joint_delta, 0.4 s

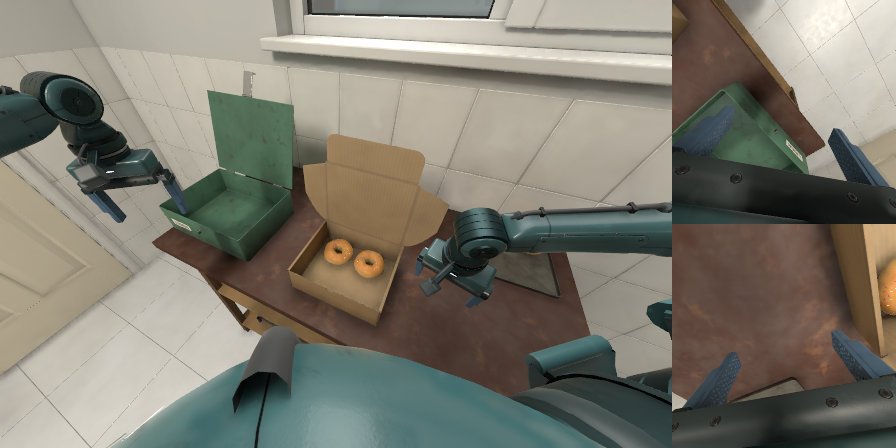R joints 92 77 -115 139 62 -81 121, 305 -308 107, 12 -16 -98, 81 59 0, 106. L joints 94 46 -86 83 92 -97 37, 529 274 248, 0 0 -100, 0 100 0, 110. Torso joints 484. Base. Head -13 45. Camera 109 -18 554, 69 -16 -71, -22 -97 0

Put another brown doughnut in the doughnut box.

R495645526394524545307500 B500500500
